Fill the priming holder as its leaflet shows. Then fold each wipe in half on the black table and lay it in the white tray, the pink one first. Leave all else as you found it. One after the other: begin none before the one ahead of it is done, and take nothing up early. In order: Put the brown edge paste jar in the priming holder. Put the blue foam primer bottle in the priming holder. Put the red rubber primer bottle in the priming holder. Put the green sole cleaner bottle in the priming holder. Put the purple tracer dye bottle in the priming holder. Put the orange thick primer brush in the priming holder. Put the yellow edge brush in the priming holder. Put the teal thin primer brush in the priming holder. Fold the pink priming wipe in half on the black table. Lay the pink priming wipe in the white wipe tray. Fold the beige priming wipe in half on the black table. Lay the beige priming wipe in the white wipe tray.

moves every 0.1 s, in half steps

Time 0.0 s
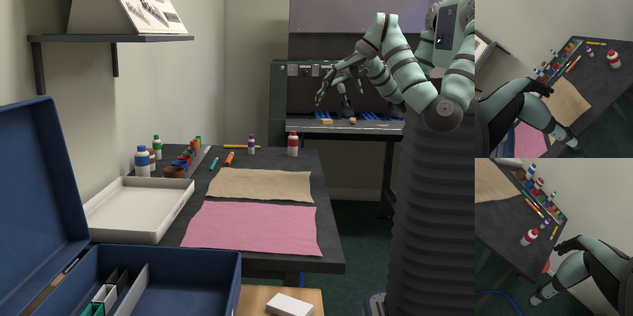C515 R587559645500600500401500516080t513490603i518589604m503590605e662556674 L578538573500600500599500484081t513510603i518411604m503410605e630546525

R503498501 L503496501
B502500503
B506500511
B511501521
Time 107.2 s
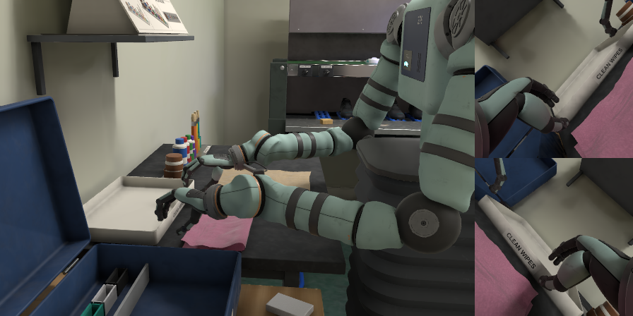C515 R476590514444582490419443484032t513517604i518562605m503562605e586564553 L470590459449583524575556465032t513483604i517439605m504439605e572565403

R511472499502502486500e485486528 L511472499494500487500
R529474495503500479500e489486532 L529476499490500480500
R543480492505498473500 L543480497488500475500
R559492489507498468500 L560490495487500473500
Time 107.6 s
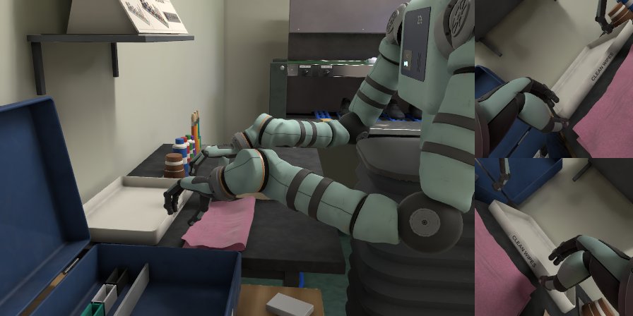C515 R483586513460591492410459483032t513517604i518562605m503562605e585562559 L477586458463591517583541461032t513483604i517439605m504439605e572564400

R572502487507500465500 L573502495488500470500
R578506486506500466500 L578506495486500467500e520504495
R578508486506500466500 L578508495484500468500
R572510487507500468500 L573508495485500469500
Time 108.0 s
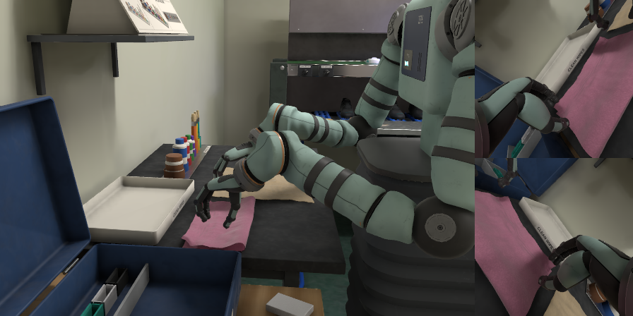C515 R501588510484599497403484482032t513517604i518562605m503562605e589564558 L495588457485599507589516458032t513483604i517439605m504439605e577565399

R565508488507500470500 L567508496489500472500
R552506492506500475500 L552506497489500478500
R535502494503500483500 L536504496492500484500
R518500496 L520500499
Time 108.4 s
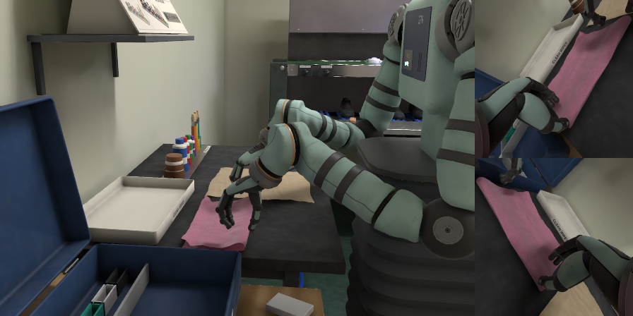C515 R511590509499600500402499481032t513517604i518562605m503562605e592566554 L505590456499600500591501458032t513483604i517439605m504439605e581567402

hold
R502498499
L500498500
hold
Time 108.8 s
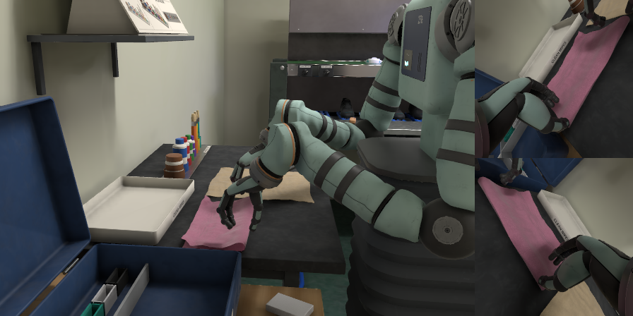C515 R511590508500600500402500481032t513517604i518562605m503562605e593566553 L505590456500600500591500458032t513483604i517439605m504439605e581567402

hold
R504496500 L504496500
hold
hold
hold
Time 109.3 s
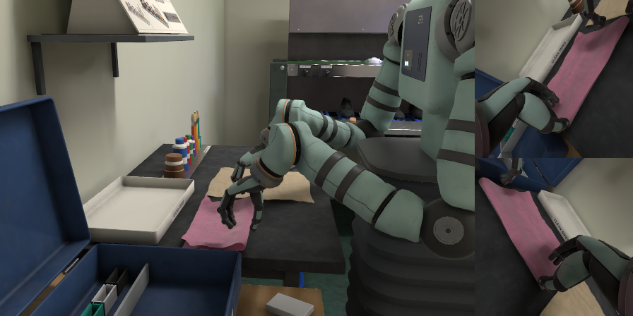C515 R511590508500600500402500481032t513517604i518562605m503562605e593566553 L505590456500600500591500458032t513483604i517439605m504439605e581567402

R502516504i500499500m500499500 L499516498t500498500i500501500m500501500
R502534508500498500500t500505500i500498500 L498534496t501492499i500505499m500503499
R501534506t500502500i500499500m500498500 L501534497500498500500t500498500i500501500m500501500
R500526504t500503500i500499500m500499500 L502526499t500492498i500505499m500503499
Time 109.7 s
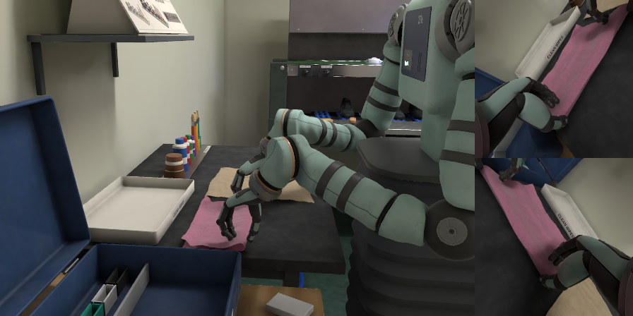C515 R511596510500600500402500480028t513520604i518560605m503560605e594566555 L505596455500600500591500458025t513479604i517441605m504440605e582567401

R502520504t501510498i500494499m500496499 L502520499t500501500i500500501m500501500
R503516501t499500500i500501500m500500501 L502518499t500497500i500502500
R502510499t500506499i500497500m500498500 Lt500504501i500498501
Rt499495501i500501501m500500501
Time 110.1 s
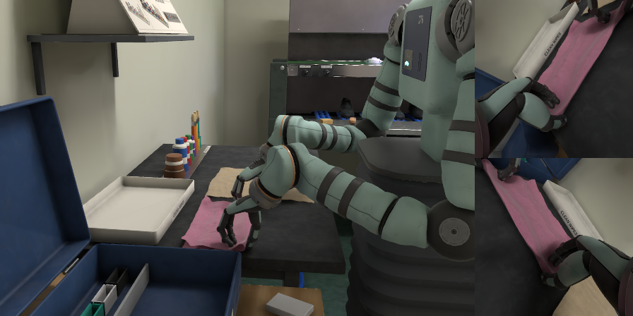C515 R511599510500600500402500480020t513525604i518557605m503558605e595566556 L505599455500600500591500458023t513478604i517443605m504442605e583567401

hold
Rm500501501 Lm500500501
Rt500502500i500498500m500498500 L500500500t500497500i500503500m500502501
R500500500t500505500i500495500m500496500 L498500501t500495500i500505500m500504500
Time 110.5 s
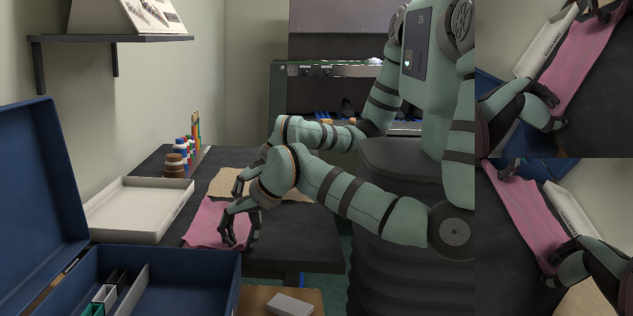C515 R511599510499600500402499480022t512522604i518557605m503557605e595566556 L505599455499600500591501458023t513479604i517443606m504442605e583567400

R497500499m500496500 L496500502i500506500m500505500
R497500499t500504500i500495500m500496500 Lt500496500i500506500m500505500
R499500498t500504500i500495500m500496500 L498500501t500496500i500506500m500505500
R499500498t500504500i500495500m500496500 L498500501t500496500i500507499m500505500
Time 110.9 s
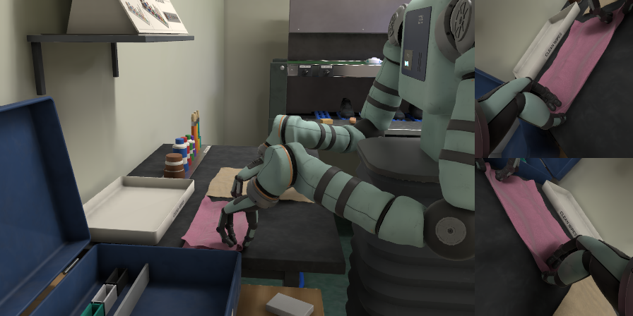C515 R510599510499600500402499480013t513526605i518552606m503553605e594565555 L503599456499600500591501458013t513474604i517449606m504448605e582567401

R497502499t500504500i500494500m500495500 L498500501t500496500i500507499m500505500
R497502499t500505500i500493499m500495500 L498500501t499495500i500507499m500505500
R497502499t500506499i500493499m500495500 L498500501t499495500i500506500m500505500
R497502499t500507499i500498499m500495500 L496500502t499494500i500505500m500505500
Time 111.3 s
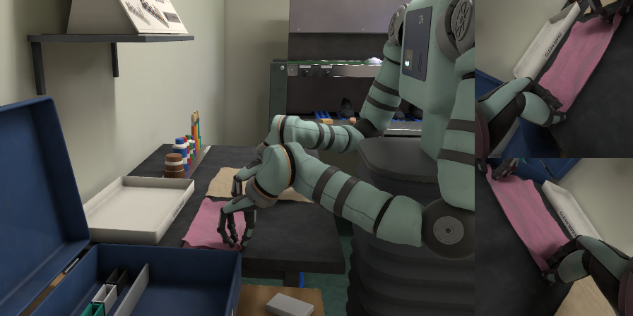C515 R509599509499600500402499480006t514528605i518547606m503547605e593565555 L503599456499600500591500458005t513472605i518456606m504452606e581567401

Rt499507499m500495500 Lt499493500i500506499m500501500
R500502500t499502500m500495500 Lt500493498i500504499m500502499
Rt499507498i500495499m500498499 Lt500484495i499509497m500505498
Rt500514495i499490497m501496497 Lt501477491i498513494m500508497
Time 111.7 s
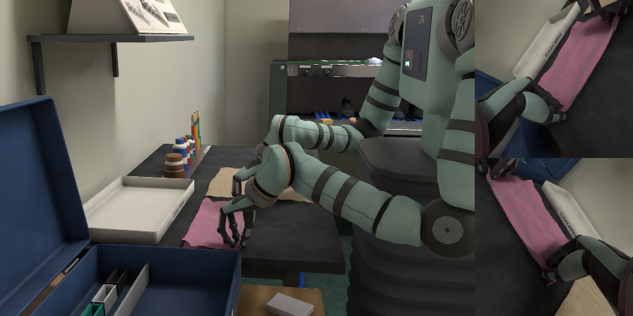C515 R509599509500600500402500480002t514530605i518546605m503545605e592565555 L503599456500600500591500458002t514471606i518459605m503455605e581567402

Rt501521491i499486495m501494496 Lt501475490i498514494m500509497
Rt501520492 L498500501
hold
Lt502475490m501504498
hold
R500498500m500497499 L499498498
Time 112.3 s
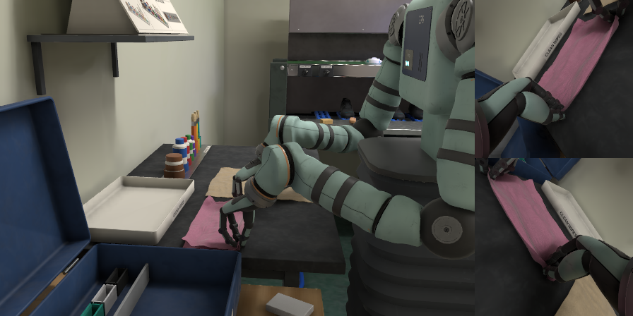C515 R509599509500600500402500480000t515533604i519545605m504542603e592565555 L503599457500600500591500458000t513470606i519460605m504459604e581567402

R498488501 L496486500i497513494
R492474502e485496505 L492472502
R484460503i497487495 L484460503
R478456504 L477456503
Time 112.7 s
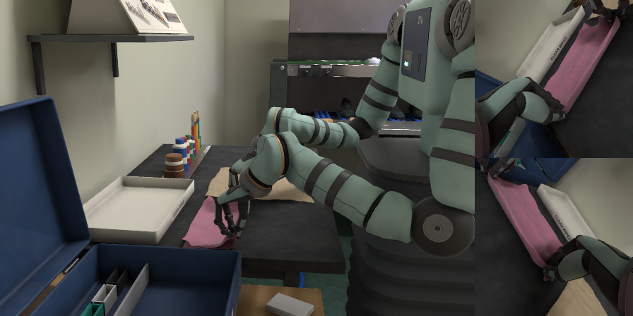C515 R506594510500600500402500480000t514534604i517545606m504541603e589565555 L499593457500600500591500458000t513470606i519460605m504460604e578567403

R479460502i498487494 L479460502
R483468502t501518492i500486494m500497499 L483470502
R492482502 L492484502
hold
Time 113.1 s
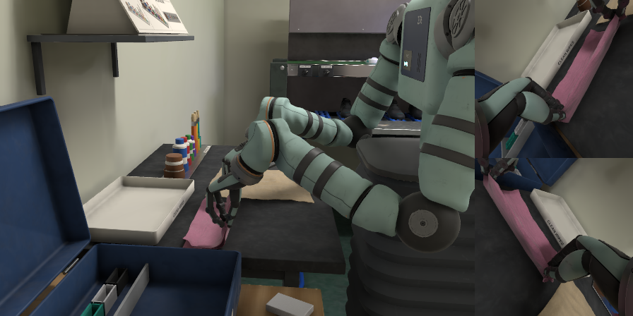C515 R502588510500600500402500480000t512534604i514545605m504542604e585563554 L496589457500600500591500458000t513470606i519460605m504460604e573565405

hold
hold
L502496499
R496486502499500503500 L496486500502500504500
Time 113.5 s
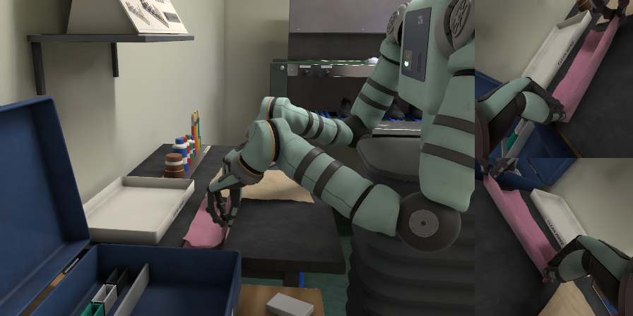C515 R502588510500600500402500480000t512534604i514545605m504542604e585563554 L496588457499600500591501458000t513470606i519460605m504460604e573565405

R487466502498502510500 L487466502504500509500
R478446504497502517500 L479444502505498515500
R470426506496504524500 L469426504509496522500
R463414507495504527500 L462414505511498526500
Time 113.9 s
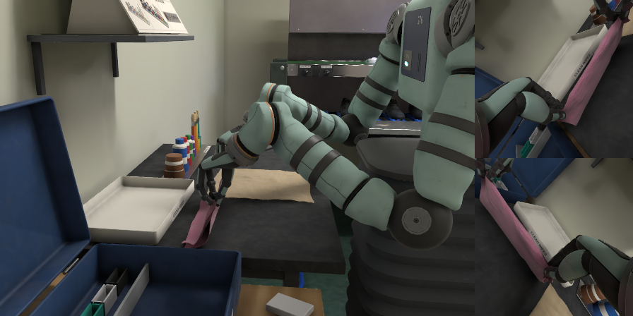C515 R496575511485599497403485483000t512534604i514545605m504542604e583562555 L489575458486599506591515460000t513470606i519460605m504460604e570565405

R461412506495504527500 L460412504511498526500
R453420509496504529500 L455418509512496525500
R445430516495504527500 L444428514512498525500
R435444525496504524500 L431444523509498522500
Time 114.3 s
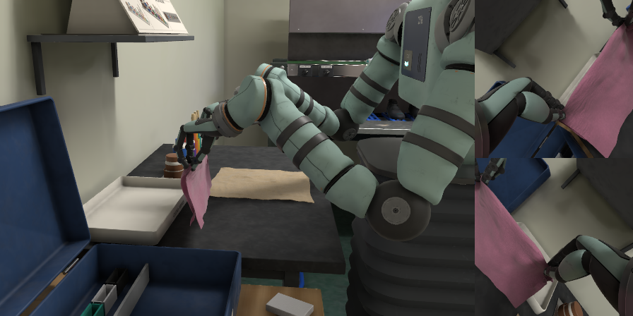C515 R483558514466594495407465486000t513534604i514545605m504542604e576559556 L477558461468594513587535464000t513469606i519460605m504460604e563562406

R425464533497504521500e460468524 L422466532507500519500
R417482539497502517500e460466524 L418482538505500515500i497514493
R416494541498502514500e461466517 L415494540506500513500
R416500541499502512500 L415502540505502511500
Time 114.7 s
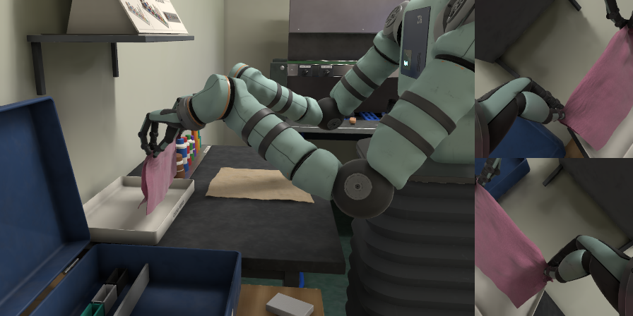C515 R464555522455589494412455489000t513534604i514545605m504542604e567552560 L457555469459589518582545466000t512469605i518459605m504460604e551555411

R416504537499500512500 L415504535503502512500
R417506530499500512500 L414506529503500512500
R418508524499500512500 L416508523505500511500
R418510518499500512500 L418510518504500509500
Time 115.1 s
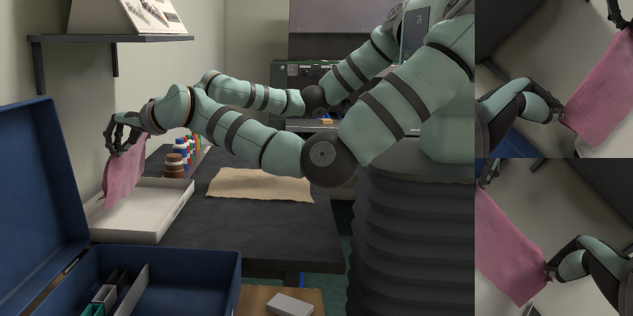C515 R444557529448585493415448489000t513534604i514545605m504542604e557543560 L437557476452585521579552467000t512469605i518459605m504460604e539545418

R418514514498502510500 L418512514503500510500
R431522509499502507500 L429522510502500508500
R453534505 L450534507502500504500
R479544503502500499500 L476544501500500500500
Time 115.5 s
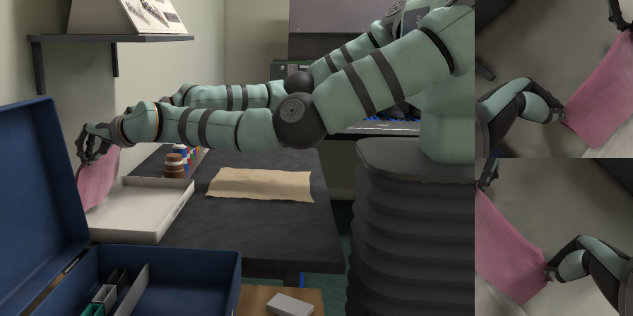C515 R430564531445583493417444490000t513534604i514545605m504542604e546533553 L423563478449583522576556467000t512469605i518459605m504460604e529532427

R504550500502500495500 L503548496498500496500
R526550498502500490500 L524548495496500491500
R543546492501500484500 L542548495493500486500
R551544491503500479500 L555546493491500482500
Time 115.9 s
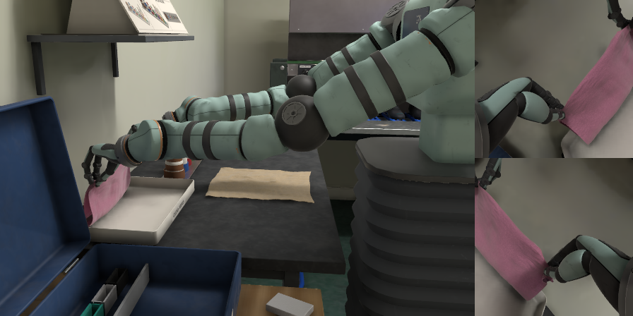C515 R436575530453588494413453489000t513534604i514545605m504542604e547535552 L428575477456588518581548465000t512469605i518459605m504460604e530533428

R554542491503500479500 L556542492492500479500
R554538491503500479500 L552538492492500479500
R547534492503500479500 L547534492492500479500
R541532493502500477500 L542530495492500479500
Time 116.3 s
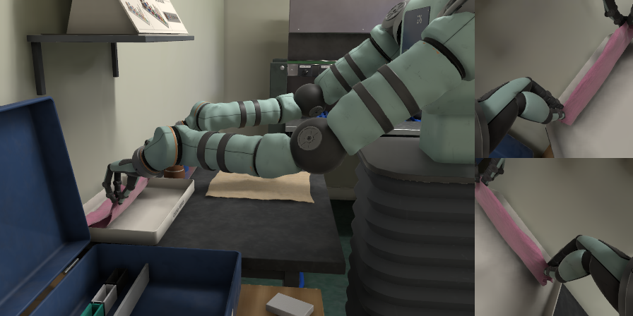C515 R447585528468595496406468489000t513534604i514545605m504542604e553541554 L439584476470595513587532463000t512469605i518459605m504460604e536541424

R537528493502500477500 L538528497490500480500
R535526494503500479500 L536526496490500480500
R533524495503500479500 L535524494492500479500
R531520496504500480500 L533522495493500481500
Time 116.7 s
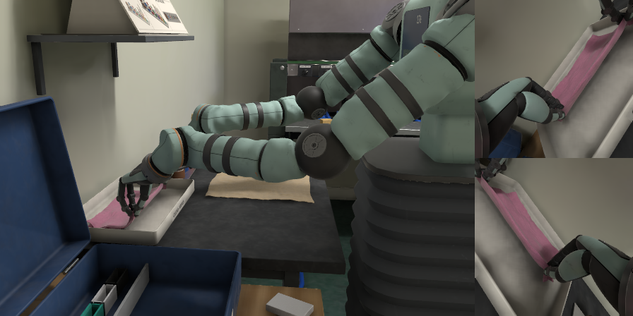C515 R455591527484599498402484488000t513534604i514545605m504542604e554543554 L447591475485599506591516461000t512469605i518459605m504460604e538544424

R529518495503500483500 L527520496492500484500
R521512497501500488500 L519512497494500487500
hold
hold
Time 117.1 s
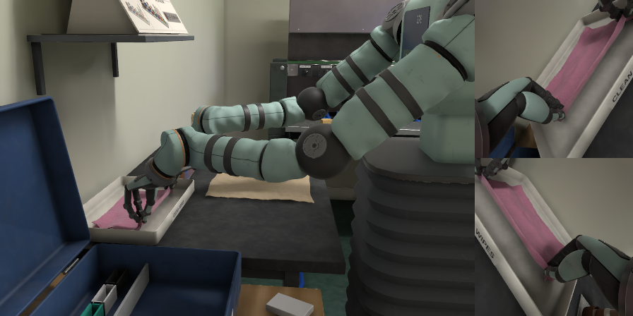C515 R458594527491600499401491488000t513534604i514545605m504542604e555544554 L451594474492600503592508461000t512469605i518459605m504460604e538544425

hold
Rt502515494i503487495m500498499 L504498498t502479492i498512495m500501499
Rt501504498i503496498m500505501 Lt501491496i499500499m500494501
Rt500492500i502508500m500512501 Lt501505499i500488500m500486502
Rt498487501i500512500m500514501 Lt501510499i500484500m500488501
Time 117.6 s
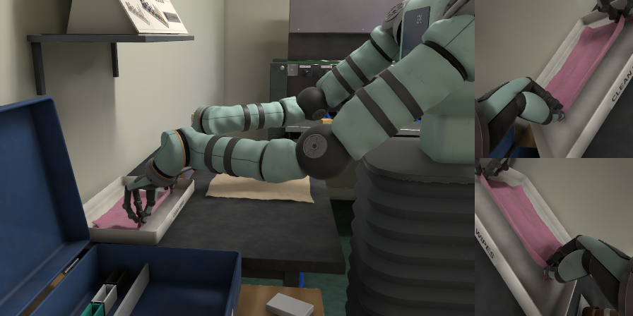C515 R458594527491600499401491488001t514533604i518546605m504546605e555544554 L451594474492600503592508461001t512468604i518456606m504454605e538544425

Rt499486501i500513500m500511501 Lt501513500i500484499m500487501
Rt499492500i500507500 Lt500508500i500491499m500493500
Rt500497500 Li500497500
hold
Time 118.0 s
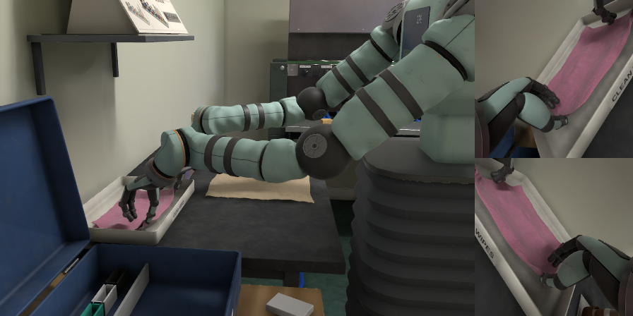C515 R458594527491600499401491488024t513520605i518558605m504557606e555544554 L451594474492600503592508461025t513479604i518442605m504442605e538544425

Li500501500
Li500501500
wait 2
R504476498t500496500i500504500m500505500 L502474499t500506500i500493500m500494500
R504454498t500490500i500510500m500511500 L503452501t500510500i500489500m500489500e493496486
R508442503t500490500i500510500e494488521 L507440501m500491500e488490475
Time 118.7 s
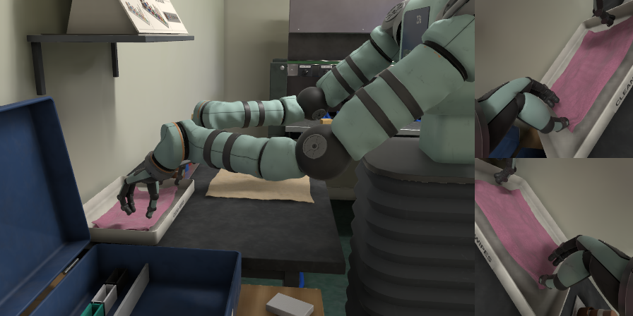C515 R458591527491600499401491488028t513519605i518560605m504560606e555544555 L451590474492600503592509461031t513482604i518439605m504439605e538544424

R514438506e500490527 L515438504t500506500e491492478
R533444517499498498500e516502532 L535446516e504502485
R554460529 L559462529e510512484
R574478542501498497500 L579478539499502498500e522522491
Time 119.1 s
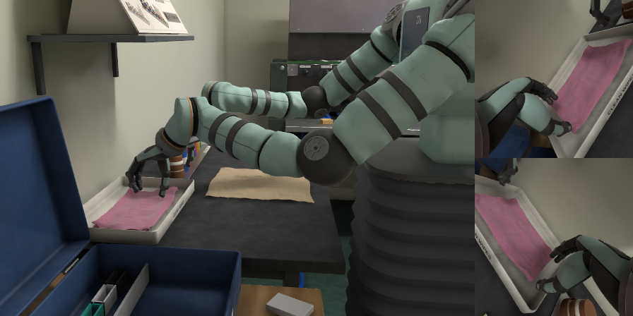C515 R465578531492600499401492487045t513510605i518569605m504568606e560545563 L458578478492600503592509461046t513490604i518432605m504432605e538545419

R589494550 L594494545500502496500e528528498
R594500552501498497500 L597500548500502496500e523522497
R594502552500498496500 L597502548498502496500e516514497
R592504551 L597502548e518514505
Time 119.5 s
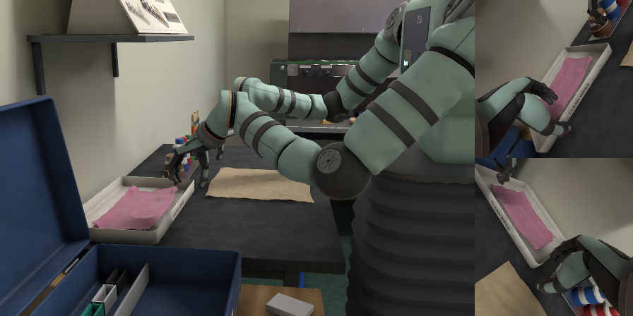C515 R485578542493600499401493486045t513510605i518569605m504568606e577549576 L479578488494600502591507460046t513490604i518432605m504432605e544550417

R592504551500498496500 L597502548500502496500e512510505
R593502553 L597502548500502496500e501502506
R594502552500498496500 L597502548498502496500e497500513
R594502552500498496500 L597502548498502496500e505504524
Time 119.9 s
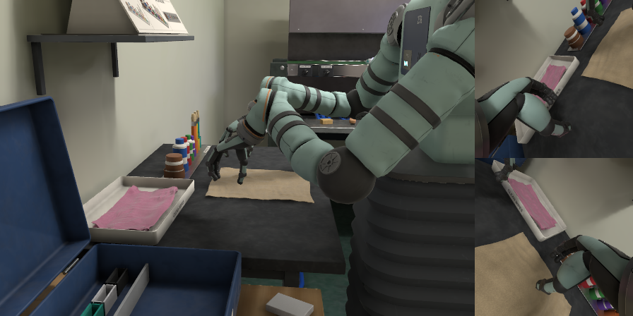C515 R505579554495600499401495485045t513510605i518569605m504568606e597548587 L500579499495600502591505459046t513490604i518432605m504432605e546552419

R594504552500498496500 L596504546e524516535
R594508550 L596506546498502496500e538524541
R592514551501498497500 L596512546e543524546
R591520549 L594518545500502496500e545522542
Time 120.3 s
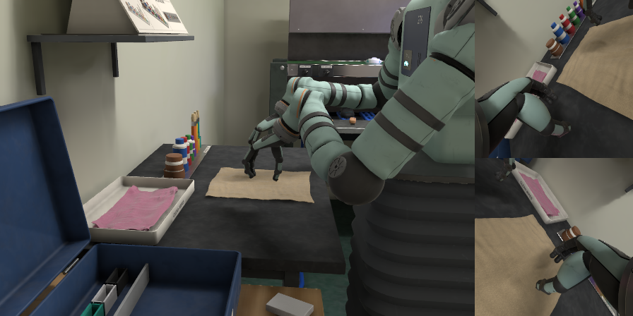C515 R526581566497600499401497483045t513510605i518569605m504568606e619541595 L521581510497600500591503458046t513490604i518432605m504432605e553556428

R588524548500498496500 L593524544e543518541
R585526545 L589526541e520502537
R578524542501500497500 L581522538499502498500e497488535
R561518533503500496500 L563518529e488484530
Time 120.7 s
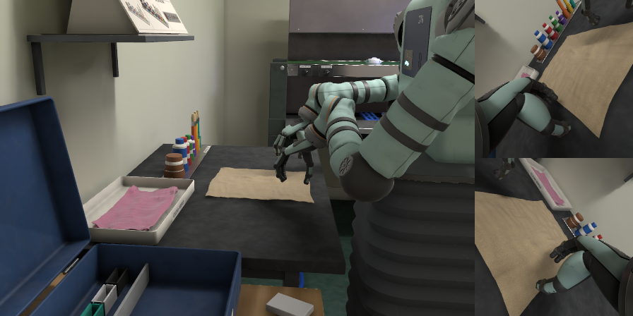C515 R545587576499600499402499482045t513510605i518569605m504568606e638532596 L541587520499600500590501457046t513490604i518432605m504432605e558557436

R541512520 L543512519e489488523
R520504510 L520504508501500497500e494494514
Le498498505
hold
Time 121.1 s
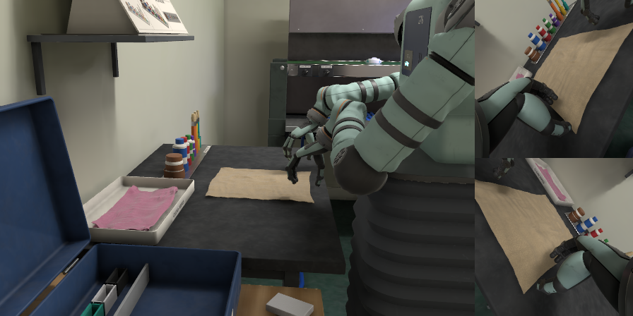C515 R550589579500600500402500482045t513510605i518569605m504568606e643529596 L547589523499600500590501457046t513490604i518432605m504432605e557556439

L501498497
hold
hold
R501498497
R500498496 L498498496
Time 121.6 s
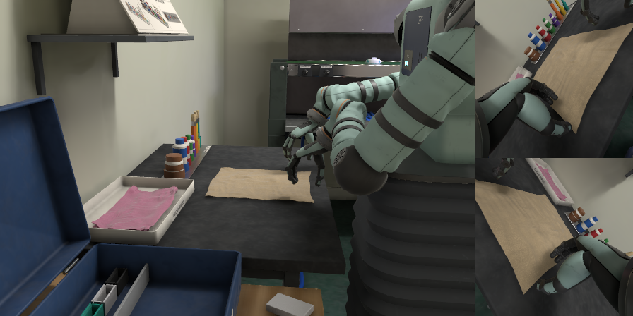C515 R550589579500600500402500482045t513510605i518569605m504568606e643529596 L547589523500600500590500457046t513490604i518432605m504432605e557556439

hold
L501498497
hold
hold
R507510496 L500512500e486490503
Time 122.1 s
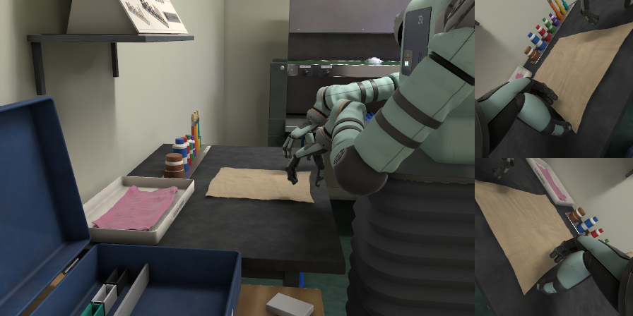C515 R550589579500600500402500482045t513510605i518569605m504568606e643529596 L547589523500600500590500457046t513490604i518432605m504432605e557556438

R513524494 L500526500e473480504
R515532495 L499530498e470478506
R514532493500498500500 L499530498499500498500e472480507
R509524496 L499524498e479484508
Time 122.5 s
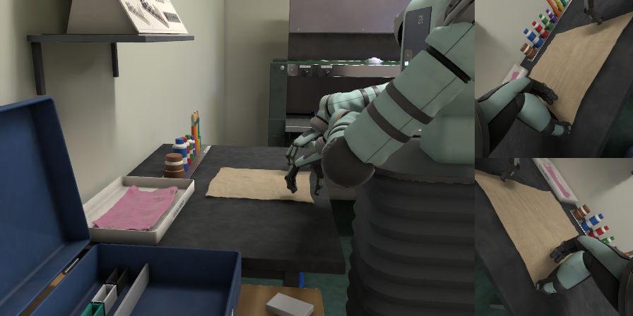C515 R553596578500600500402500482045t513510605i518569605m504568606e645532593 L547596523500600500590500457046t513490604i518432605m504432605e551552439

R505516496 L501516497e487486506
R503514496 L501512497e489488505
R502512499 L501512497e489490505
hold
